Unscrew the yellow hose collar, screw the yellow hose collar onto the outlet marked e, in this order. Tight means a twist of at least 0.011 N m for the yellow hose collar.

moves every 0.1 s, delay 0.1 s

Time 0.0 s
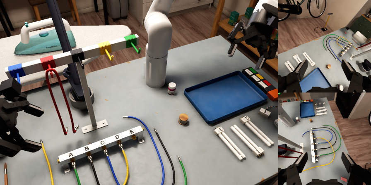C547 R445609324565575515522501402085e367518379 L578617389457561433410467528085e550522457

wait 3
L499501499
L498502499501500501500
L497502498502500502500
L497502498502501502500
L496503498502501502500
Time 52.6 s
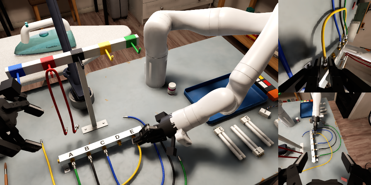C547 R445609324565575515522501402085e367518379 L497681362417555491448418477021e611591411

hold
hold
L499500500503500492500
L499500500507500485500
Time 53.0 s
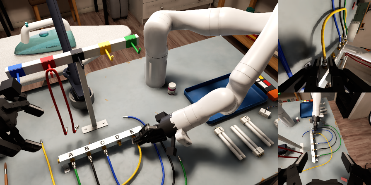C547 R445609324565575515522501402085e367518379 L497682362418557492447419476021e611591411

L499499500508500483500
L500500500508500482500
L499499500508501482500
L499499500507500482500
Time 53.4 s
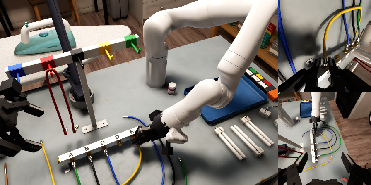C547 R445609324565575515522501402085e367518379 L497682362435576500428439468021e592566399

L499499499507500482500
L499499500508500482500
L500499499508500482500
L499499500508501482500
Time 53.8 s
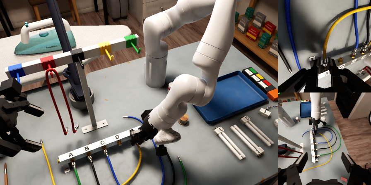C547 R445609324565575515522501402085e367518379 L497682362458590510415464461021e564547390

L499500499508501481500
L499500499508500481500
L499500500508500481500
L499500500508501481500e452504485
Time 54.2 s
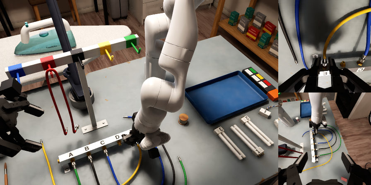C547 R445609324565575515522501402085e367518379 L496681361483596521409493459021e538541384

L499501500508501481500
L500502500508501482500
L499502501508501482500
L500502500508500483500
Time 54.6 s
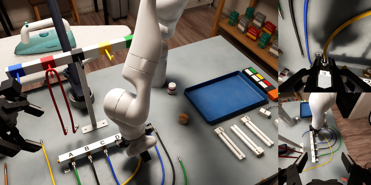C547 R445609324565575515522501402085e367518379 L496681361508594532411522460021e519543378

L500502501505500489500
L501502501502501495500
hold
L501501500501500500489
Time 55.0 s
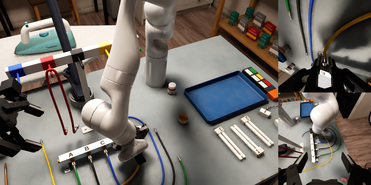C547 R445609324565575515522501402085e367518379 L496681361521590537415535462021e508548373

hold
hold
hold
L500500501
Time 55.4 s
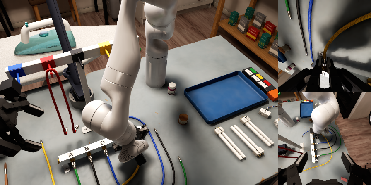C547 R445609324565575515522501402085e367518379 L496681361520590538414535462012e508549373

L500500501500500499497
L500500501500500499497
L500500501500500500497
L500500501500500501497
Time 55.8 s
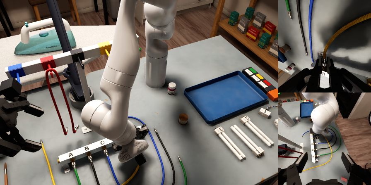C547 R445609324565575515522501402085e367518379 L496681361521590537415536462012e508549373

L500500501497500507497
L501500501495500513497
L501500501494500516505
L501500501493500517500
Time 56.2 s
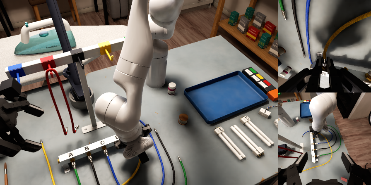C547 R445609324565575515522501402085e367518379 L496681361509594532411522460012e514545376

L501500501493500516500
L501500501493500516500
L501500501493500516500
L501500501494500516500
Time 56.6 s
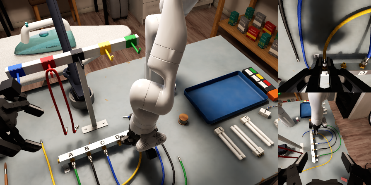C547 R445609324565575515522501402085e367518379 L496681361484597521409494459012e532540383

L501501501494500516500
L501501501493500516500
L501501501493500516500
L501501501493500516500
